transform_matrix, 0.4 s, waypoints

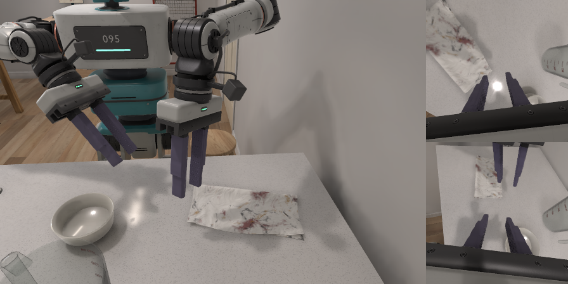R 527 83 128, 32 56 -76, 92 -39 10, 42. L 608 217 107, 23 -10 -97, 77 -59 24, 42. Camera 986 234 453, -83 7 -55, 8 100 1
right matrix: 0.241 0.915 0.323 0.527 0.730 -0.390 0.561 0.083 0.639 0.101 -0.762 0.128; gripper: 0.042
left matrix: 0.595 0.771 0.225 0.608 0.802 -0.590 -0.099 0.217 0.056 0.239 -0.969 0.107; gripper: 0.042

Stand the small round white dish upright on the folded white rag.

right matrix: 0.244 0.918 0.313 0.484 0.735 -0.386 0.558 0.018 0.633 0.094 -0.768 0.139
left matrix: 0.660 0.726 0.194 0.580 0.751 -0.644 -0.146 0.113 0.019 0.242 -0.970 0.107
